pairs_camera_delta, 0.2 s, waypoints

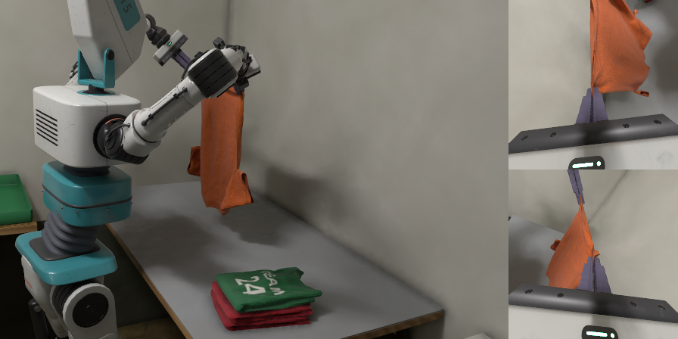R -47 -252 1634, 1 17 99, 89 -45 6, 4. L -196 -336 1878, 71 66 23, -60 75 -29, 3. Base. Camera 725, 8 -96 -27

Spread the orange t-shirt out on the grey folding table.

R: position x=+5 y=+0 z=-1 rotation rx=-0.9 ry=+0.6 rz=-0.5 grip=+1 | L: position x=-2 y=+0 z=-6 rotation rx=-1.5 ry=-1.1 rz=-0.1 grip=-2
